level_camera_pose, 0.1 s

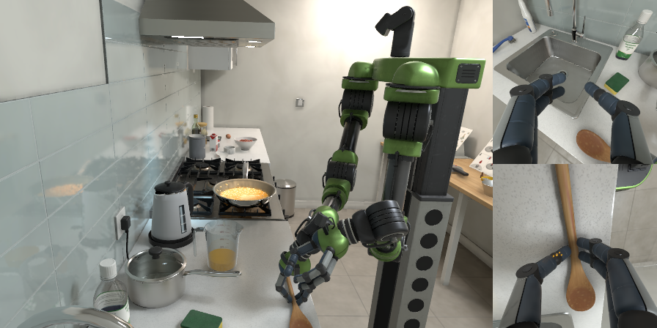R 161 669 863, 5 100 0, 100 -5 1, 8, tips 0 -14 144, 12 11 147, -12 11 146. L 121 449 656, -74 50 -45, -47 9 88, 28, tips 0 23 145, 12 -22 147, -12 -22 146. Base. Camera 685, 1 29 96, 100 -3 0
R540667466505600500600495501008t500500500i500500500m500500500 L530612414426550455453509588028t500500500i500500500m500500500 B500500500

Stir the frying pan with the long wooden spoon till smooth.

R540665466506600500600494501000t500519491i500483492m500484493
